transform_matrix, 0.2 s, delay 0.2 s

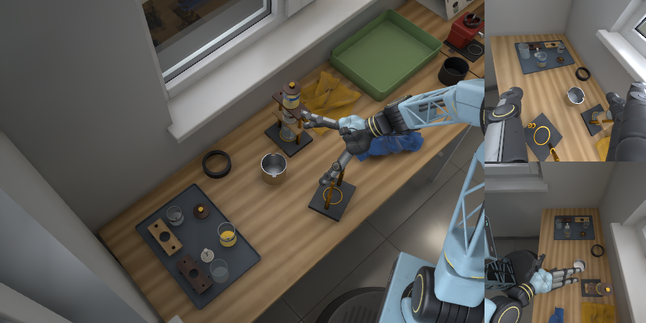R 487 -317 323, 70 35 -62, 58 -78 22, 152, tips 0 -93 176, 30 119 162, 0 90 178, -30 119 162. Camera 340 422 1564, 24 -43 -87, -91 -41 -5
matrix: 0.412 0.584 0.699 0.487 0.515 -0.782 0.350 -0.317 0.752 0.216 -0.623 0.323; gripper: 0.152; thumb: 0.000 -0.093 0.176; index: 0.030 0.119 0.162; middle: 0.000 0.090 0.178; ring: -0.030 0.119 0.162

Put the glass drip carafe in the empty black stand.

matrix: 0.385 0.622 0.682 0.496 0.546 -0.749 0.376 -0.310 0.744 0.228 -0.628 0.322; thumb: 0.000 -0.092 0.176; index: 0.030 0.125 0.157; ring: -0.030 0.125 0.157
